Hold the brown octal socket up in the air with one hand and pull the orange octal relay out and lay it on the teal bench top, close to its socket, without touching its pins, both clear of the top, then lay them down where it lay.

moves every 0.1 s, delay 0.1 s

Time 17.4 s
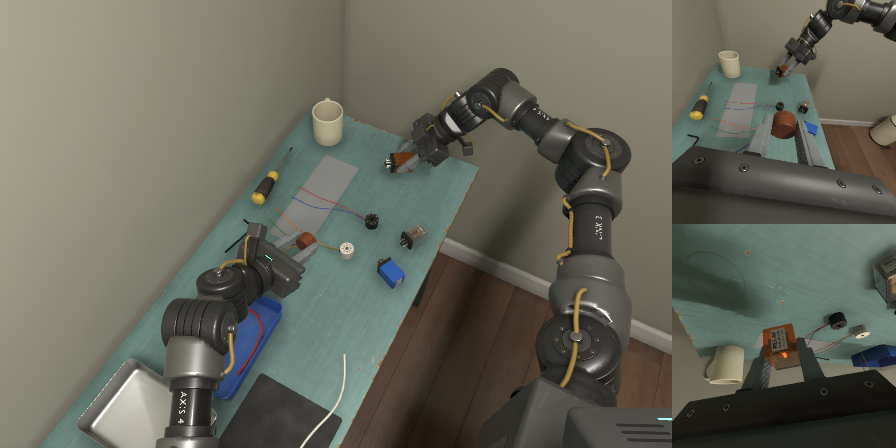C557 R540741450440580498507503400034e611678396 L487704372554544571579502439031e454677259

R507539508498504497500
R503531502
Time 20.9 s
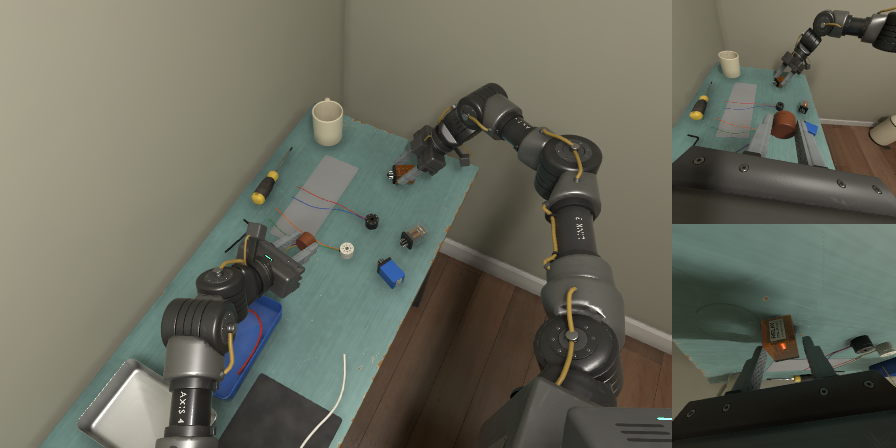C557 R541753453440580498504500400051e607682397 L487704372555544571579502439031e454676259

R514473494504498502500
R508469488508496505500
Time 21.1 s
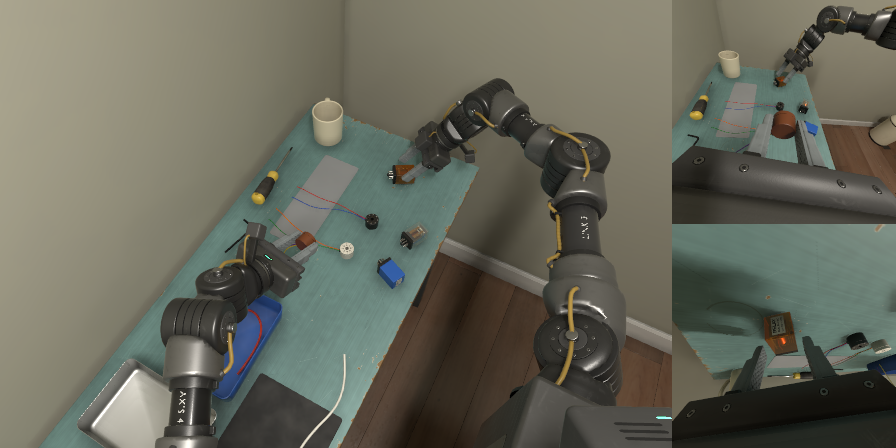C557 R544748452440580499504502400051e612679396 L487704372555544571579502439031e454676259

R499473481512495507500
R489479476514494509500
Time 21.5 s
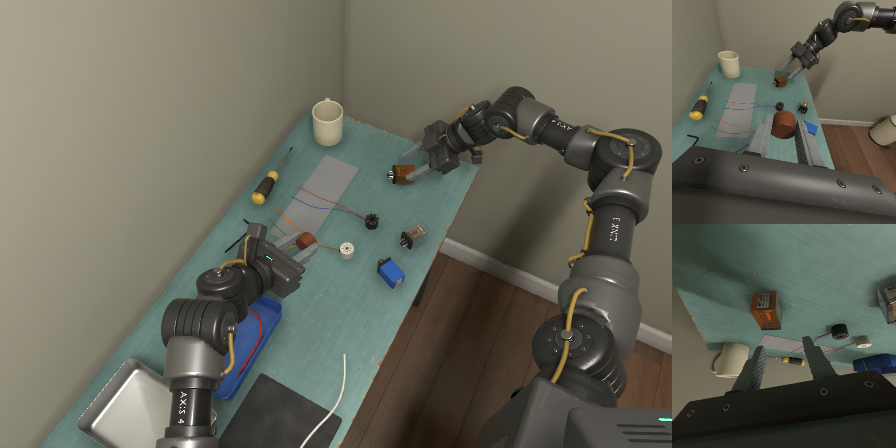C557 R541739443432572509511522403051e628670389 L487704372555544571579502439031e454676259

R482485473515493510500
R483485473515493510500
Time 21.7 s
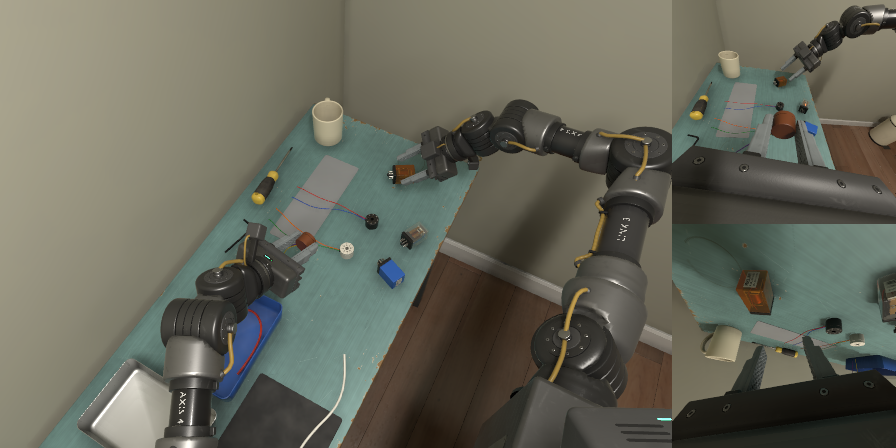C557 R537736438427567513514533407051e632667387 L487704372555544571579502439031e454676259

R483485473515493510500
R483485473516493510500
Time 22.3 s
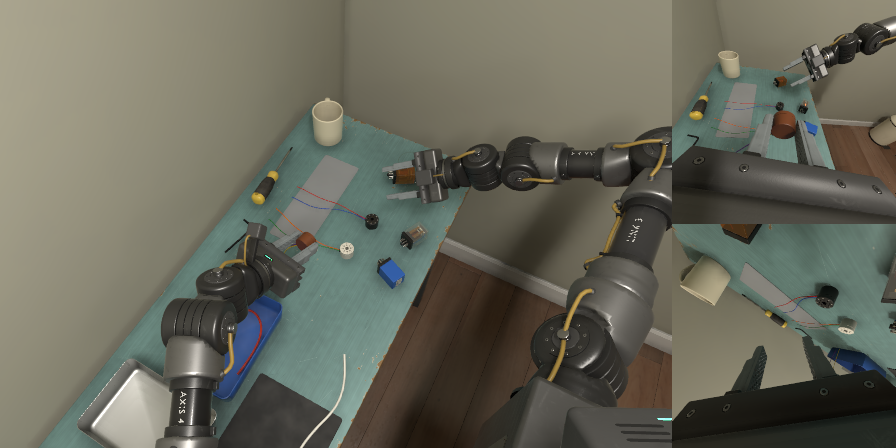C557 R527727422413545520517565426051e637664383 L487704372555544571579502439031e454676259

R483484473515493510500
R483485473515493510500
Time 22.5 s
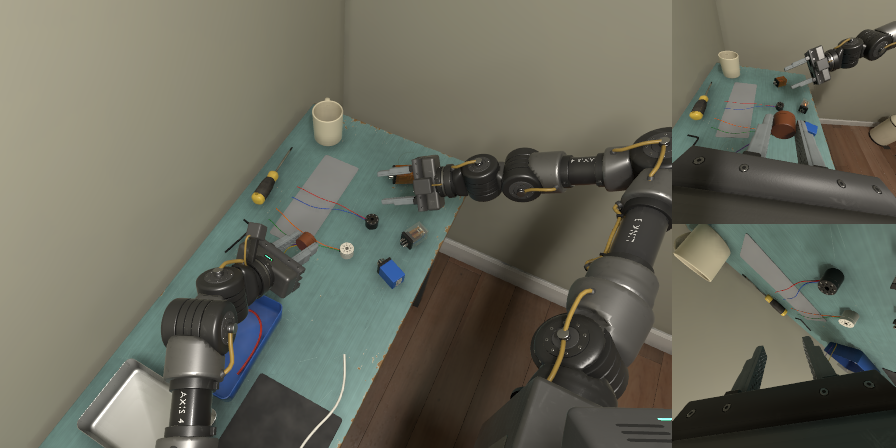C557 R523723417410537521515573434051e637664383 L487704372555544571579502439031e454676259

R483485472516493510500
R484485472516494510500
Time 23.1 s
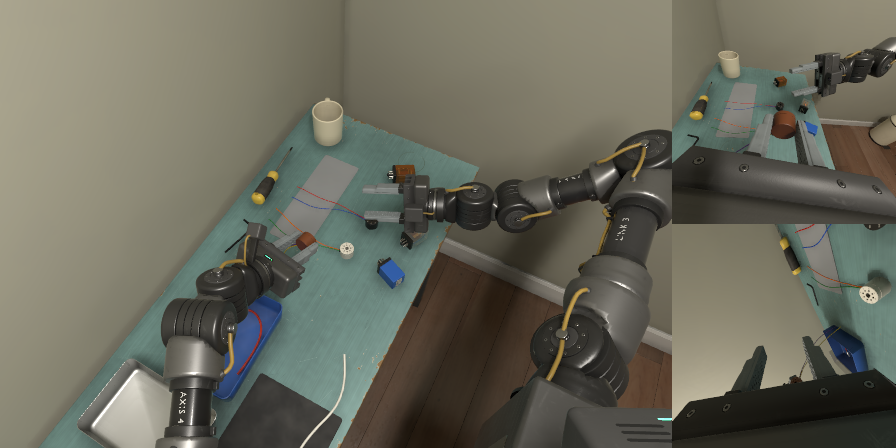C557 R513714400402513516507593464051e633669387 L487704372555544571579502439031e454676259

R484485471515493510500
R483485470515493510500
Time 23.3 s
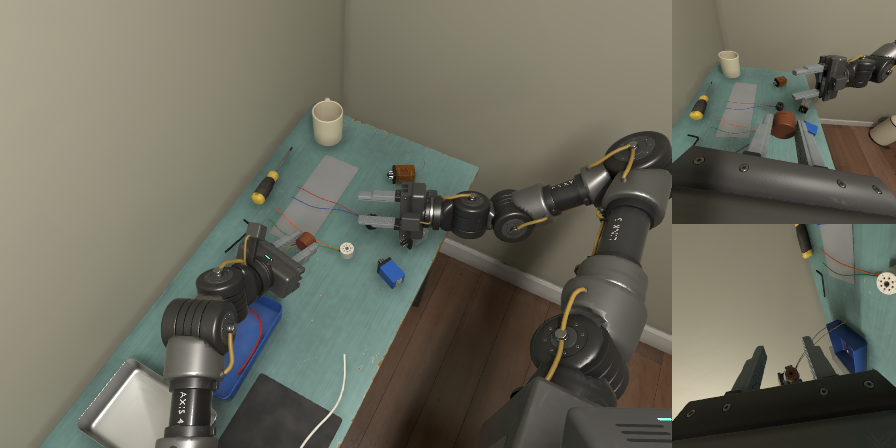C557 R510711394401505512502597474051e630672388 L487704372555544571579502439031e454676259

R477485467515493509500
R472485466513494508500
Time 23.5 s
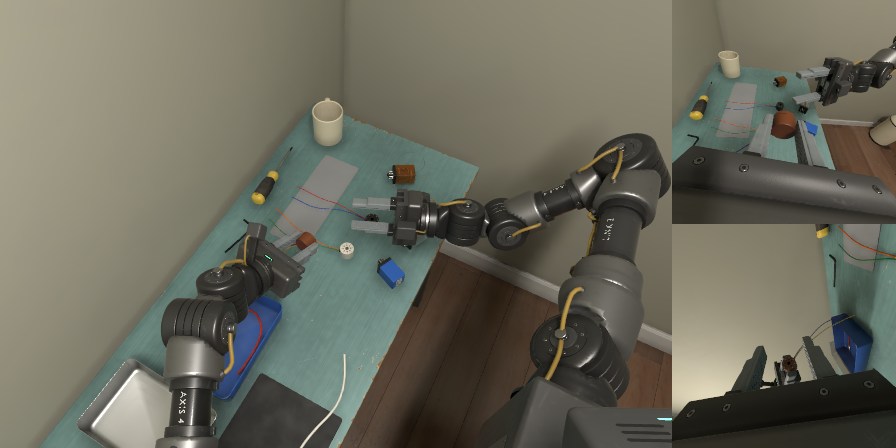C557 R506708388400498508497599485051e627675390 L487704372555544571579502439031e454676259

R466488469508496506500
R465492474504499503500
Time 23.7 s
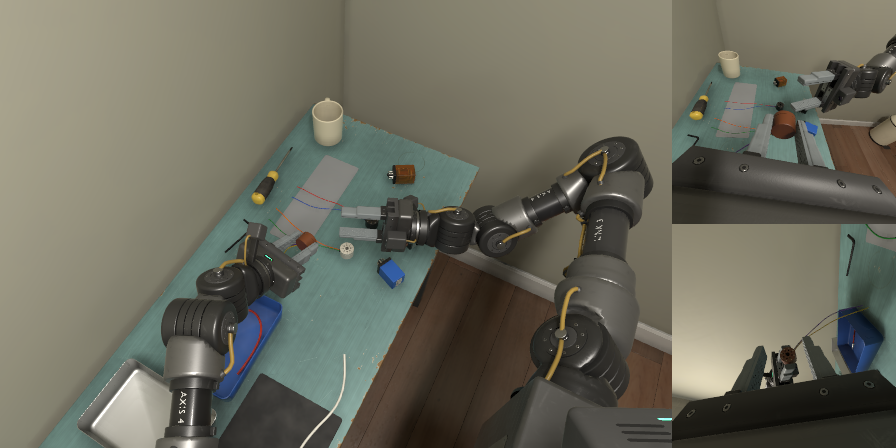C557 R499706382400493504493599492051e621680392 L487704372555544571579502439031e454676259

R468495478e469519509
R473497481
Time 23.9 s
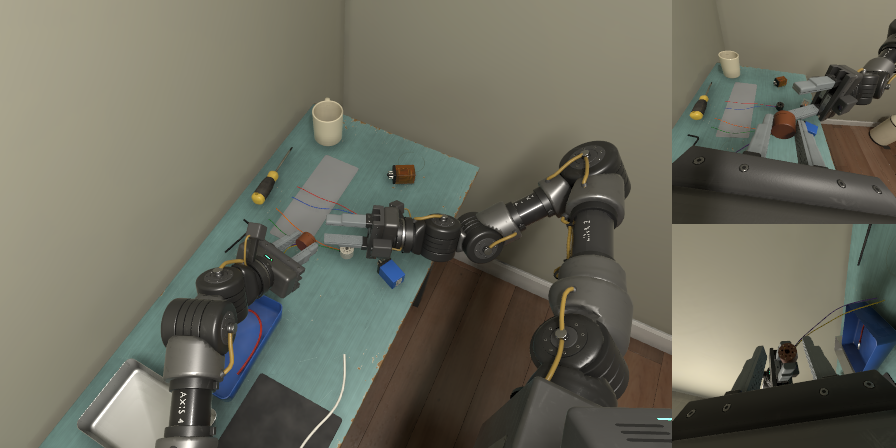C557 R492705377400493504492599493051e615685394 L487704372555544571579502439031e454676259

R480497485
R486498489
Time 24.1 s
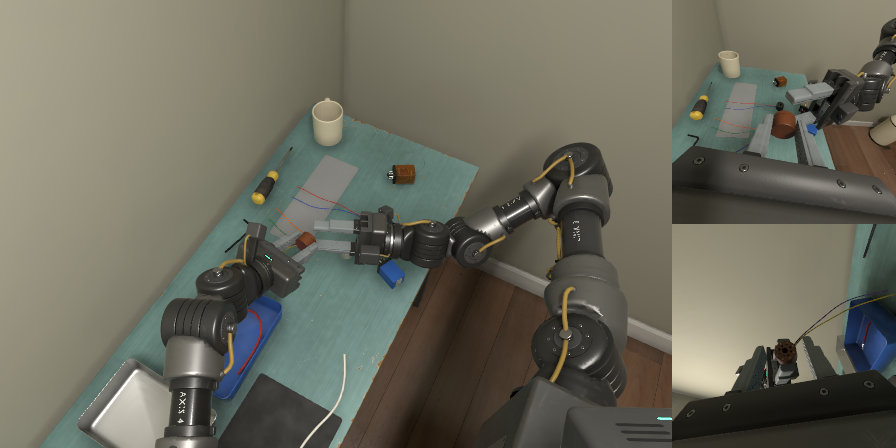C557 R487704374400493504492599493051e610687395 L487704372555544571579502439031e454676259

R493498494
hold
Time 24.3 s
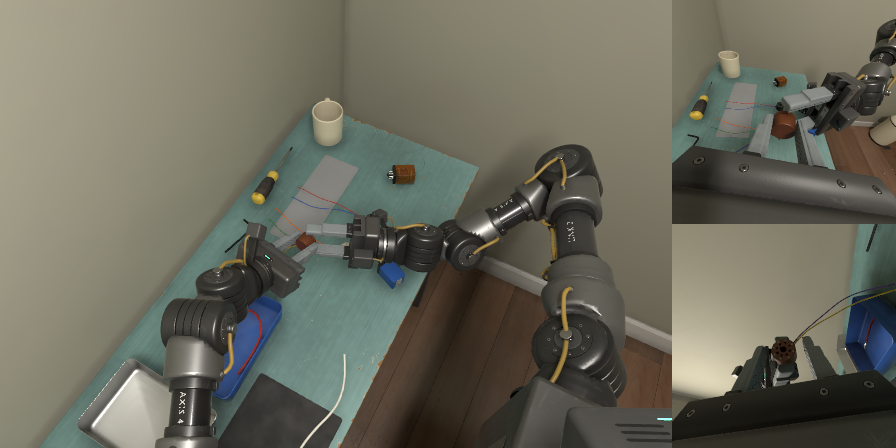C557 R485704373400493504492599493051e608688396 L487704372555544571579502439031e454676259

R500500500
hold
hold
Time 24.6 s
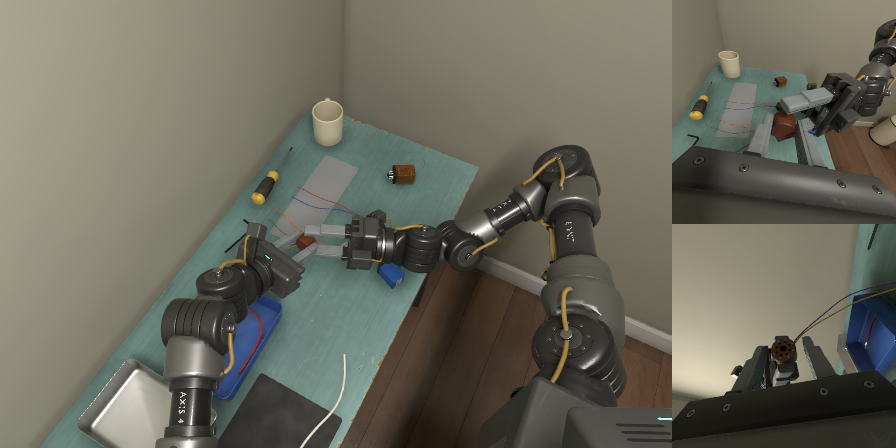C557 R485704373400493504492599493051e608688396 L487704372555544571579502439031e454676259

hold
R500500500500500500460
R500500500500500500460
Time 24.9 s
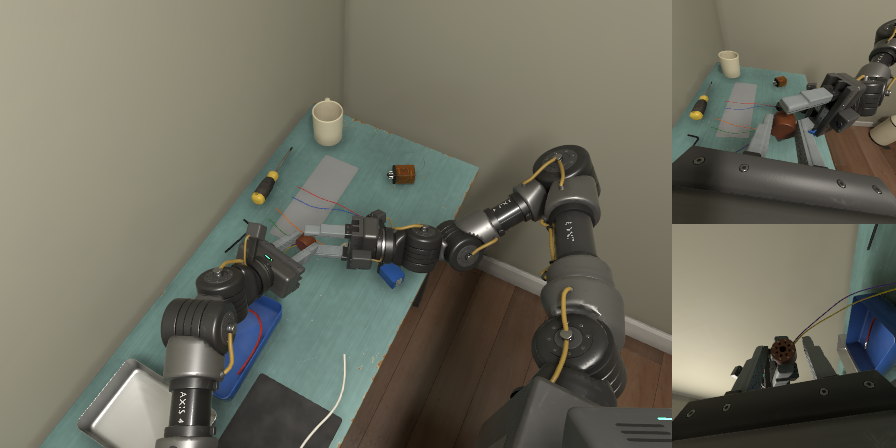C557 R485704373400493504492599493046e608688396 L487704372555544571579502439031e454676259

R500500499500500500460
R500500499500500500468
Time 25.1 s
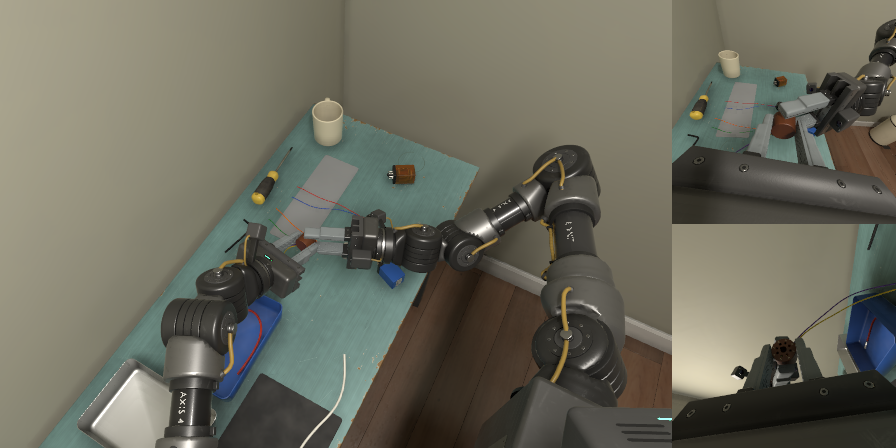C557 R485704373400493504492599493031e608688396 L487704372555544571579502439031e454676259

hold
hold
L500499500500500500521
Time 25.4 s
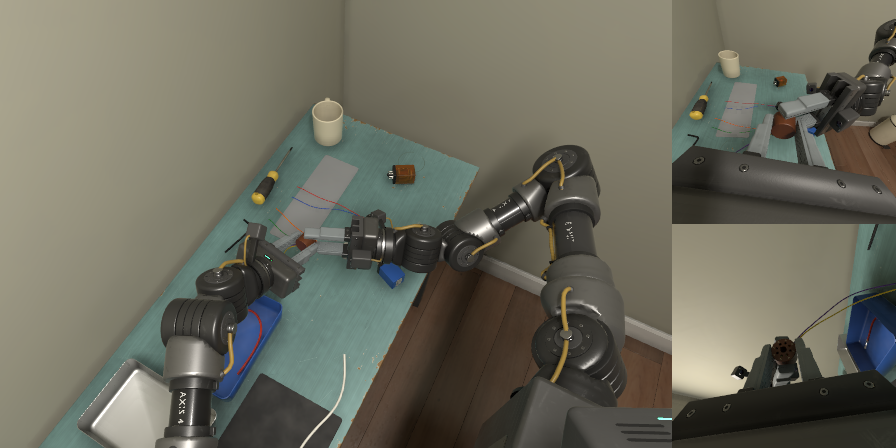C557 R485704373400492504492599493031e608688396 L487704372555544571579502439031e454676259

hold
hold
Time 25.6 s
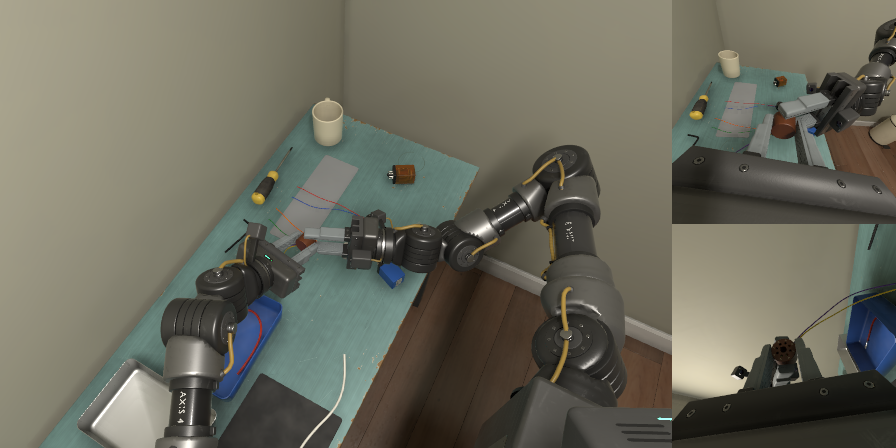C557 R485704373400493504492599493031e608688396 L487704372555544571579502439041e454676259

hold
hold
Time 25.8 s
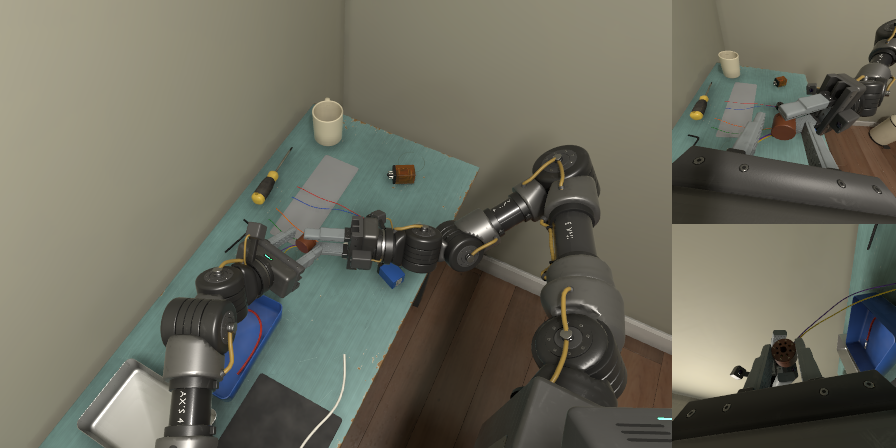C557 R485704373400493504492599493031e608688396 L487704372555544571579502439052e454676259

hold
R502500502 L499500498
R508501510501499499500 L493499490
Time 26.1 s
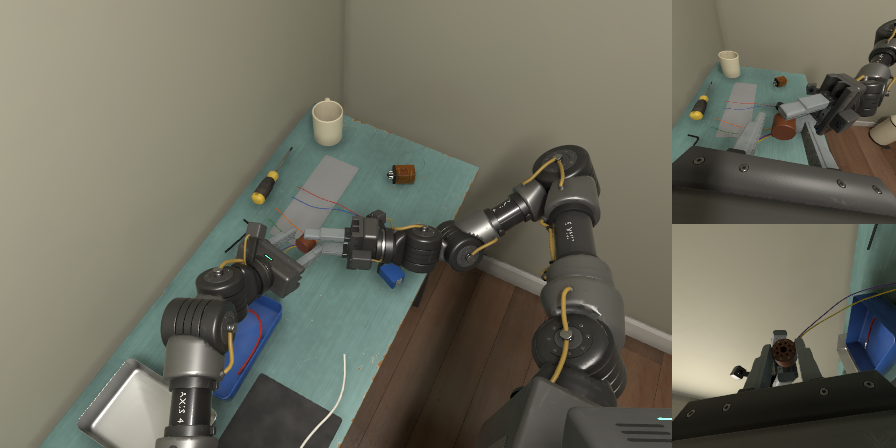C557 R486704373400493504492599493031e608688396 L487704372555544571579502438052e454676259

R514502518503499499500 L486498481
R518503522508498498500 L479497471
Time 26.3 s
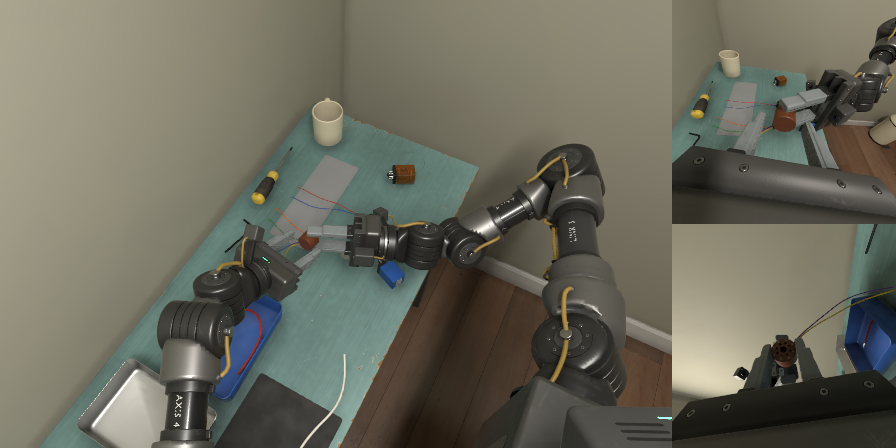C557 R488704377400493503493600494031e612686395 L484703369554544571579502439052e451677255

R519505522514496496500 L475496465
R520505522517495495500 L474495464
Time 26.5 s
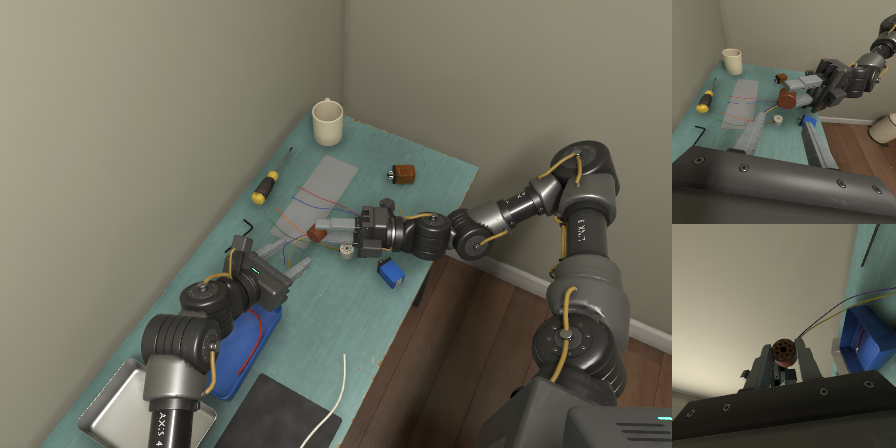C557 R492705381400496501496600503031e617682394 L479703362554544571579502439052e445677249

R520505522518494494500 L476495467
R520505522518494494500 L481496474
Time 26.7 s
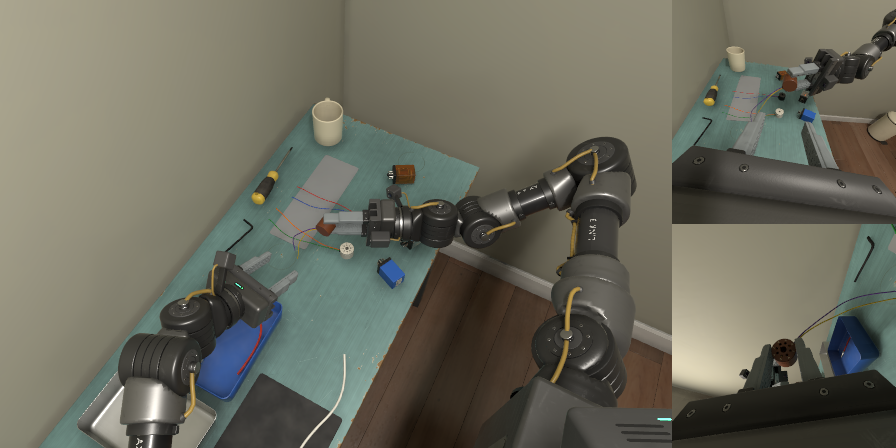C557 R496707385400500496499599515031e622678392 L474702355554544572579502439052e441678242

R520505522518494494500 L486498481
R520506521518495494500 L494499490
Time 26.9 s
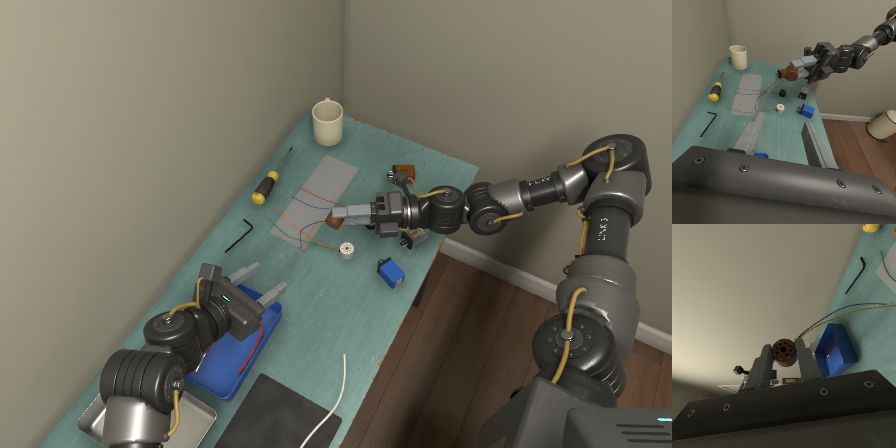C557 R501708390400505492503596528031e626675390 L471701351554544571579502439052e439677238

R520505522519495494500
R520505522519494494500
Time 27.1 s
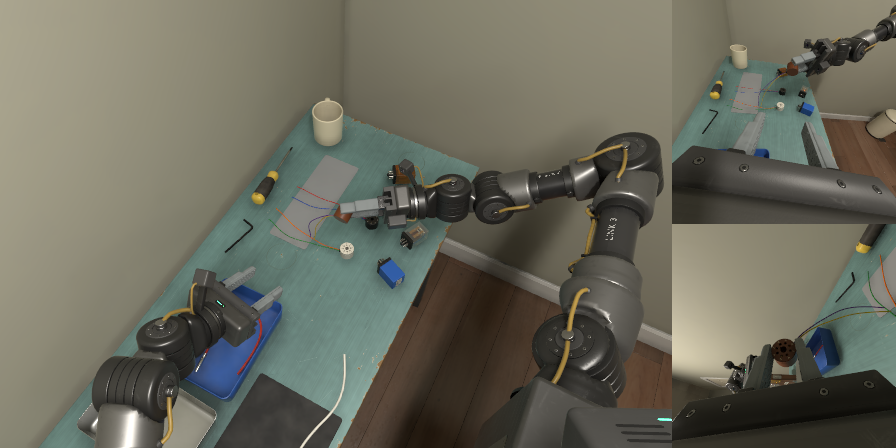C557 R505709394401511490506591540031e629672389 L470701350555544571579502439052e438678238

R520505522518494494500
R520505522518494494500
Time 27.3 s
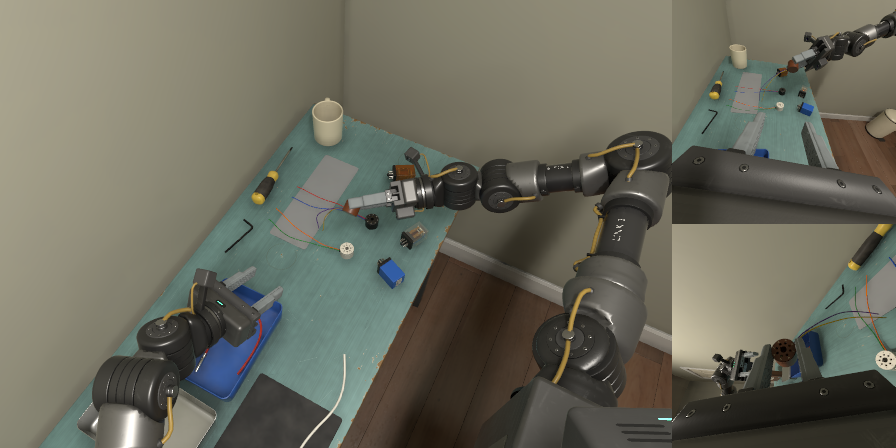C557 R509710398402517488508585552031e632670387 L470701350555544571579502439052e438677238

R520505522518495495500e511495494
R520506522518495495500
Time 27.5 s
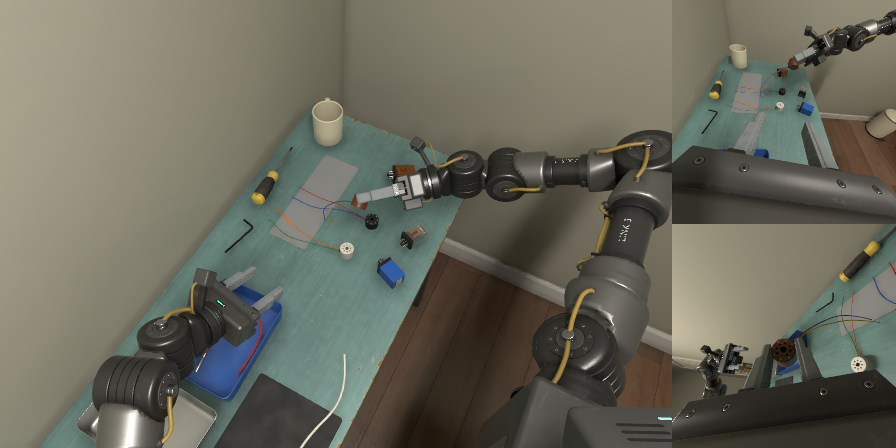C557 R513711403403522486509577563031e634668386 L470701350555544571579502439052e438677238

R520505522518494494500
R520506522518494494500
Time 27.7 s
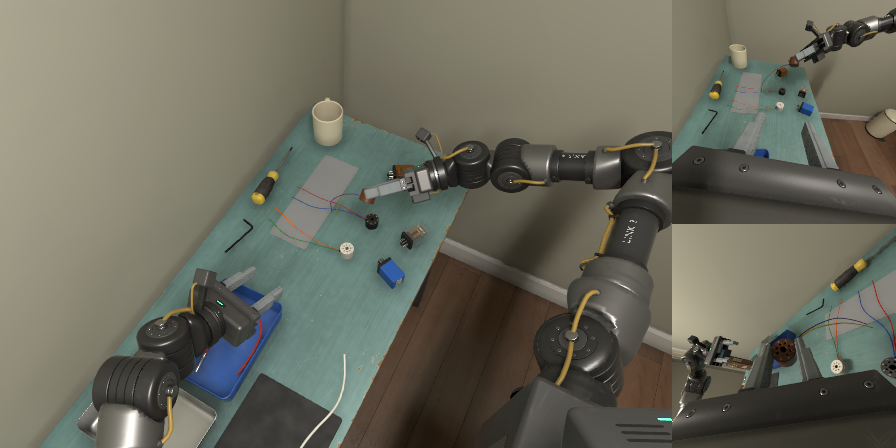C557 R517712407405528486509568572031e635667385 L470701350555544571579502439052e438677238

R520505523519494494500
R520506523519495494500
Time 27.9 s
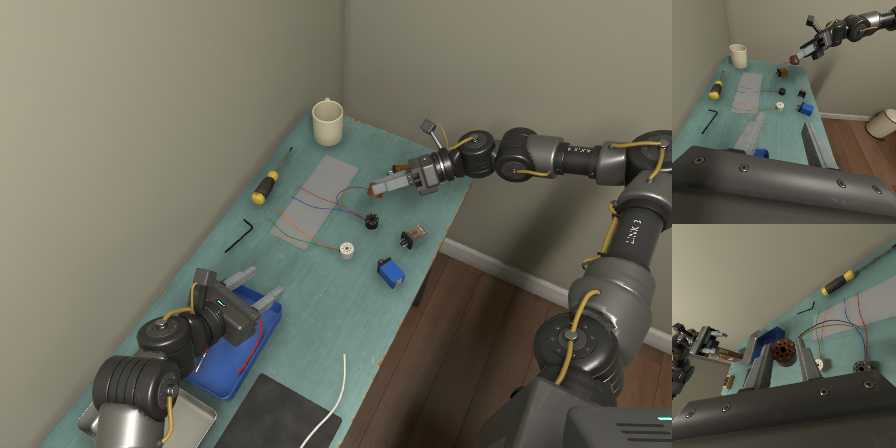C557 R522713412407534486509558581031e636666384 L470701350555544571579502439052e438677238

R520505523518495494500
R520505523518494494500
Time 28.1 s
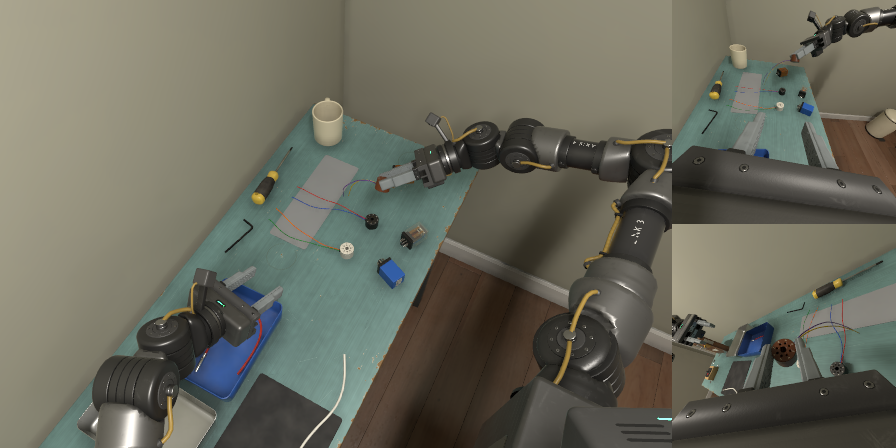C557 R526714416409540487508547588031e637665384 L470701350555544571579502439052e438677238

R521505523518494494500
R521505524519495494500
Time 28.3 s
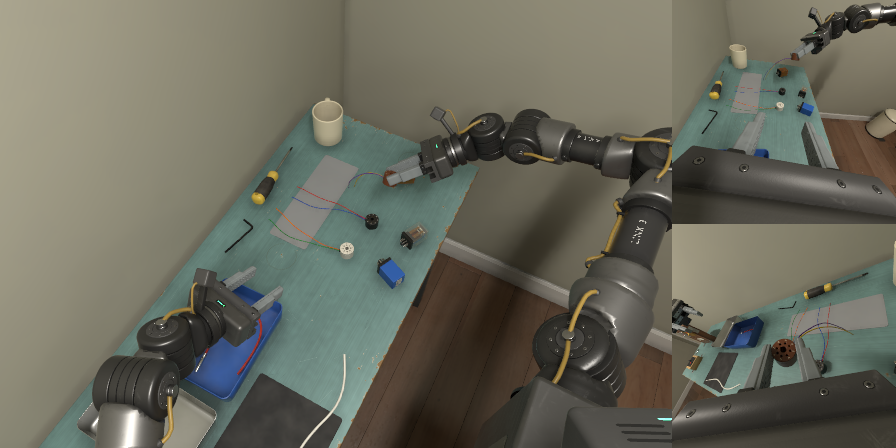C557 R530715421411545489506535594031e637664383 L470701350555544571579502439052e438677238

R521506524519495494500
R520509524518494494500
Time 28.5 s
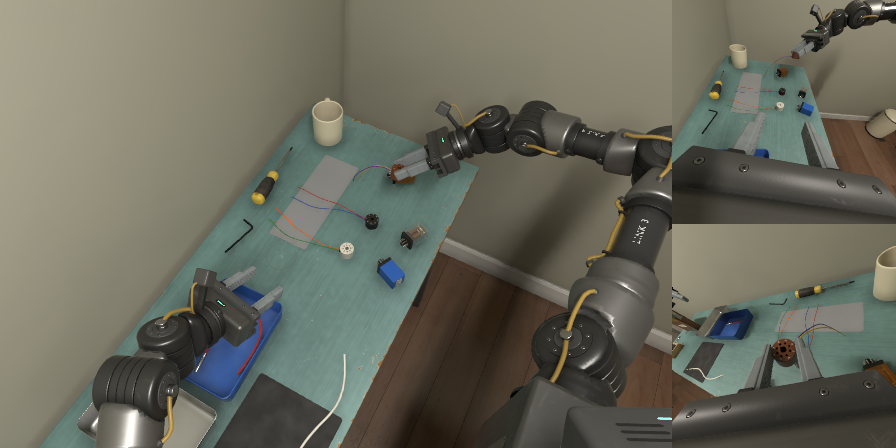C557 R535717426414550492504522598031e637662383 L470701350555544571579502439052e438677238

R519516522517495494500
R515531518514496496500 L499500500
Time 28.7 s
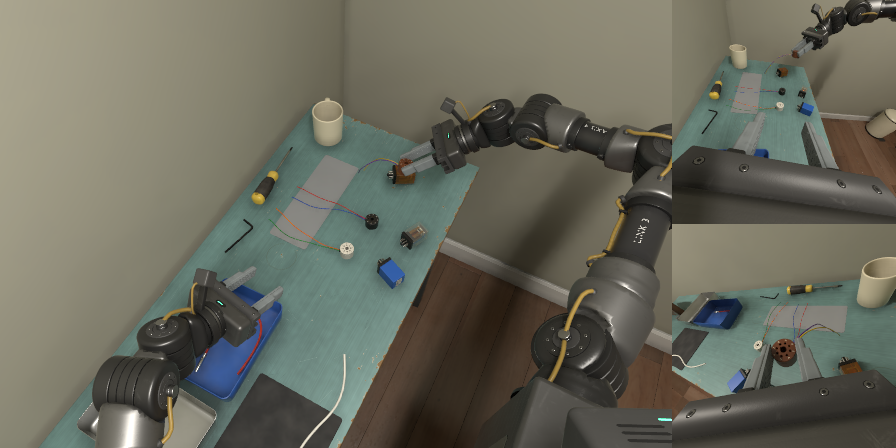C557 R539719431416555495500510600031e636661383 L470701350555544571579502439052e438677238

R511546513511497497500
R506555507
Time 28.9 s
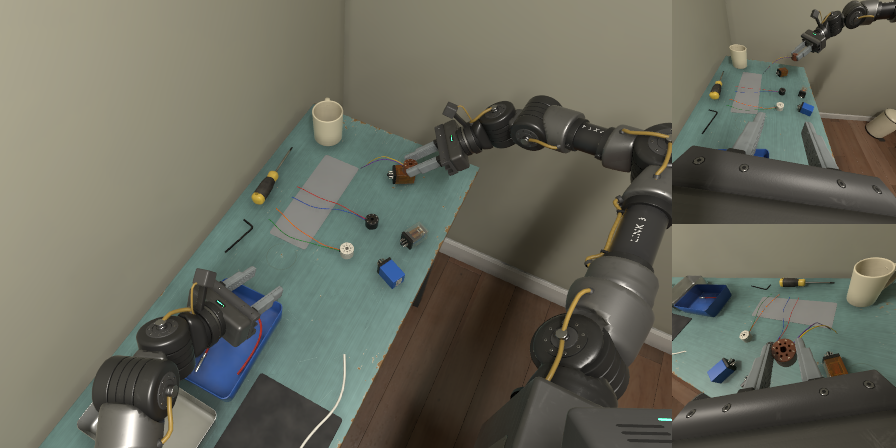C557 R541728433418557497498502600031e635663385 L470701350555544571579502439052e438677238

R503556503502500499500
R501550500
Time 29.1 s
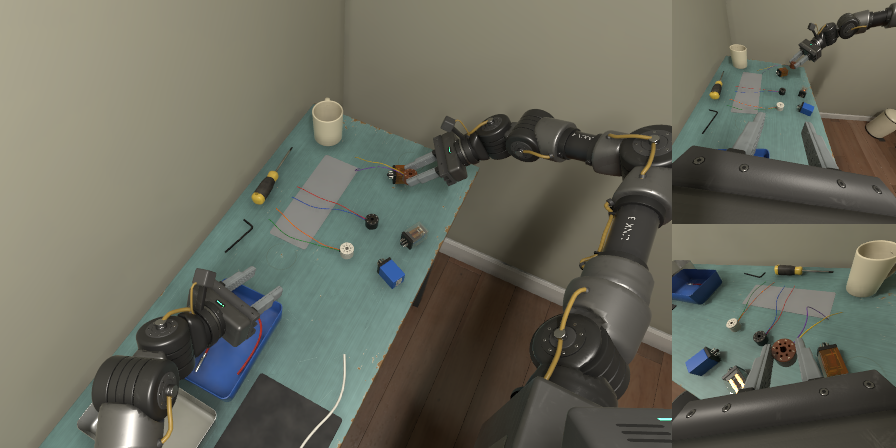C557 R542740434418558498497500600031e632667387 L470701350555544571579502439052e438677238

R500541500
R500532499
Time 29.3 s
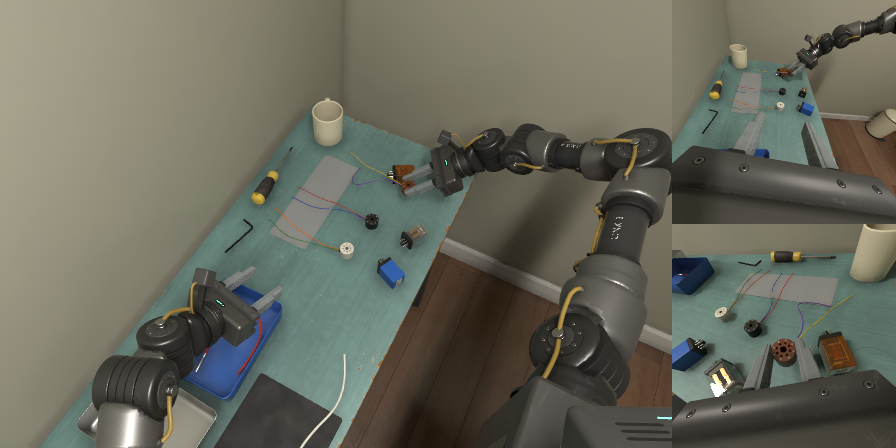C557 R542749434418558498497500600031e629671389 L470701351555544571579502439052e438677238

R500522500
R500511500
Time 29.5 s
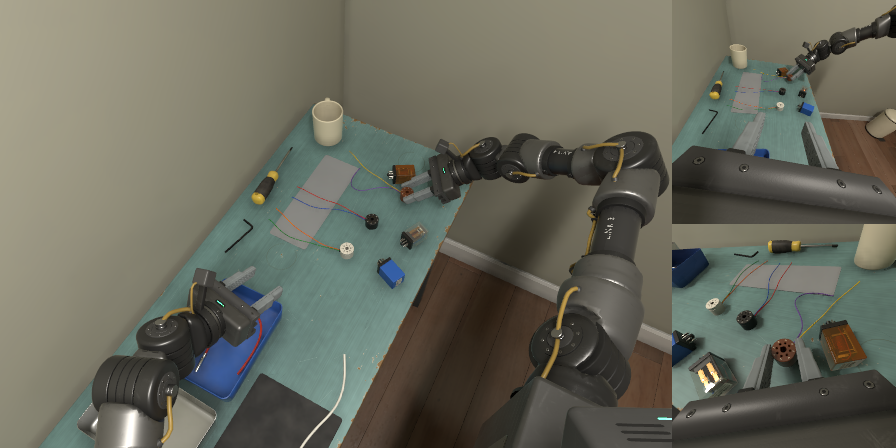C557 R542754434418558498498500600031e627674390 L470701351555544571579502439052e438677238

hold
hold
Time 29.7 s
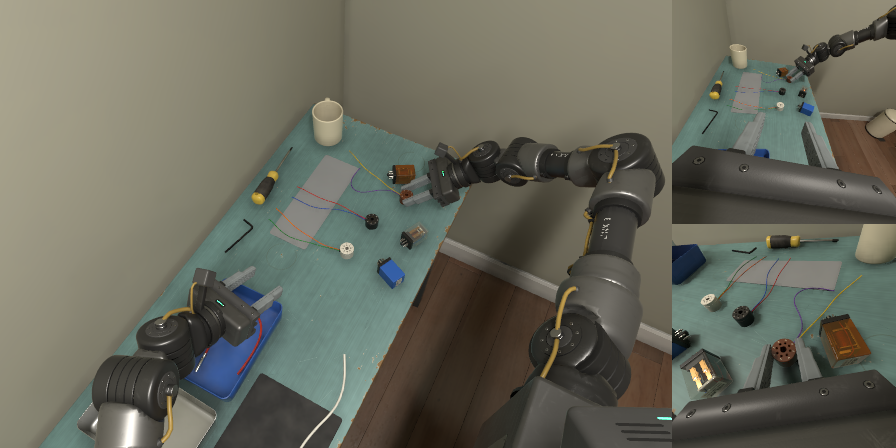C557 R542755434418558498498500600031e627674390 L470701351555544571579502439052e438677238

R500499499
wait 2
R500502500
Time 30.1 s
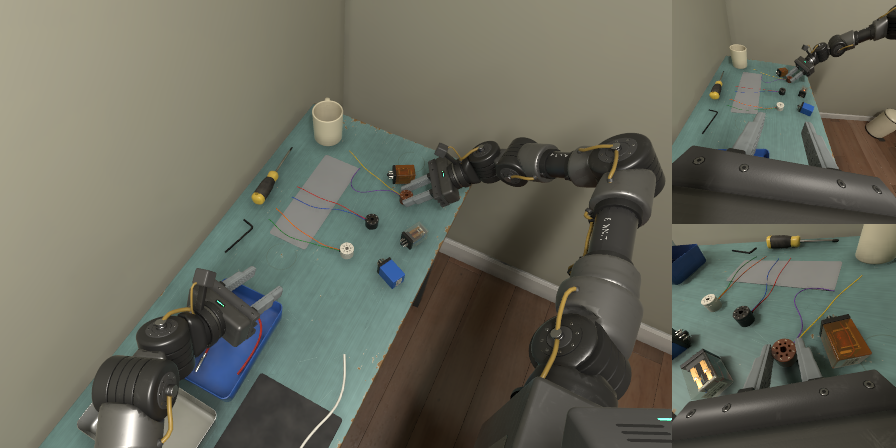C557 R542755434418558498498500600031e627674390 L470701350555544571579502439052e438677238

R500504500
R500505500
